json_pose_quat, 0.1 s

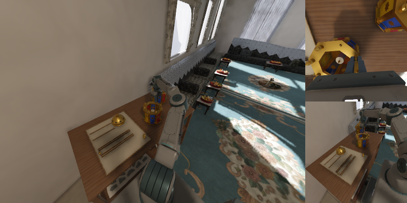R 544 -452 186, -1 0 -100, 0 -100 0, 11. Base. Camera -13 121 795, 58 -54 -61, -68 -74 1
{"arm": {"position": [0.544, -0.452, 0.186], "rotation": [0.001, 1.000, -0.001, -0.004], "gripper": 0.011}, "base": [0.000, 0.000, 0.000]}

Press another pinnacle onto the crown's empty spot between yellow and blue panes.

{"arm": {"position": [0.544, -0.452, 0.188], "gripper": 0.030}}
